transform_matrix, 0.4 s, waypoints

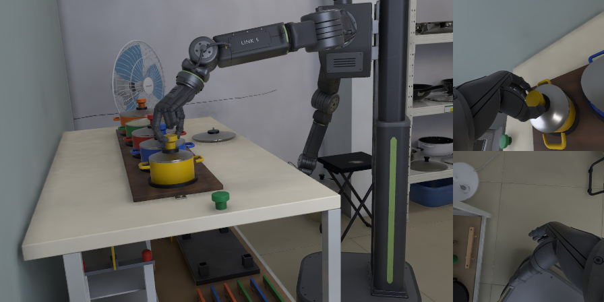R 276 -276 442, 27 72 -64, 10 -68 -73, 81, tips 13 -10 103, 18 89 104, 3 90 105, -11 90 102, -24 88 86. L 433 711 969, 0 0 -100, -63 -77 0, 30, tips 23 -18 104, 20 -63 106, 4 -57 104, -9 -36 47, -18 -35 43. Base. Camera 54 1670 1177, 25 -94 -24, -97 -24 -6
right matrix: 0.959 0.097 0.268 0.276 -0.134 -0.676 0.724 -0.276 0.251 -0.730 -0.635 0.442; gripper: 0.081; thumb: 0.013 -0.010 0.103; index: 0.018 0.089 0.104; middle: 0.003 0.090 0.105; ring: -0.011 0.090 0.102; little: -0.024 0.088 0.086
left matrix: 0.773 -0.634 0.001 0.433 -0.634 -0.773 0.003 0.711 -0.001 -0.003 -1.000 0.969; gripper: 0.030; thumb: 0.023 -0.018 0.104; index: 0.020 -0.063 0.106; middle: 0.004 -0.057 0.104; ring: -0.009 -0.036 0.047; little: -0.018 -0.035 0.043
base: 0.000 0.000 0.000

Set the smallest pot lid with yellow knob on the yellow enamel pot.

right matrix: 0.958 0.097 0.268 0.276 -0.134 -0.676 0.725 -0.276 0.252 -0.731 -0.635 0.442
left matrix: 0.807 -0.590 -0.002 0.430 -0.590 -0.807 0.002 0.714 -0.003 0.000 -1.000 0.992; gripper: 0.044; thumb: 0.016 -0.013 0.104; index: 0.020 -0.067 0.106; middle: 0.005 -0.064 0.105; ring: -0.009 -0.035 0.050; little: -0.018 -0.034 0.045
